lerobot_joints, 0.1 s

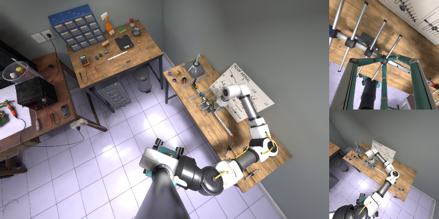R joints 75 49 -70 88 -103 100 -15, 557 -251 92, -4 -5 -100, -62 -78 6, 19, tips 0 -12 197, 15 10 199, -15 9 198. Torso joints 336. Base. Camera 71 11 1035, 33 14 -93, 36 -93 -1
{"j1.pos": 75.4, "j2.pos": 48.7, "j3.pos": -69.7, "j4.pos": 87.9, "j5.pos": -102.7, "j6.pos": 100.0, "j7.pos": -15.0, "grip.pos": 11, "thumb_x.pos": 0.0, "thumb_y.pos": -11.8, "thumb_z.pos": 197.2, "index_x.pos": 15.3, "index_y.pos": 9.6, "index_z.pos": 198.6, "middle_x.pos": -14.7, "middle_y.pos": 9.3, "middle_z.pos": 198.5, "t1.pos": 335.7, "forward.pos": 0.0, "left.pos": 0.0, "turn_left.pos": 0.0}

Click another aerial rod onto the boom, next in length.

{"j1.pos": 75.5, "j2.pos": 48.8, "j3.pos": -69.6, "j4.pos": 88.1, "j5.pos": -102.6, "j6.pos": 100.1, "j7.pos": -14.9, "grip.pos": 9, "thumb_x.pos": 0.0, "thumb_y.pos": 8.8, "thumb_z.pos": 189.1, "index_x.pos": -13.8, "index_y.pos": -8.6, "index_z.pos": 185.4, "middle_x.pos": 14.6, "middle_y.pos": -8.0, "middle_z.pos": 185.1, "t1.pos": 336.1, "forward.pos": 0.0, "left.pos": 0.0, "turn_left.pos": 0.0}
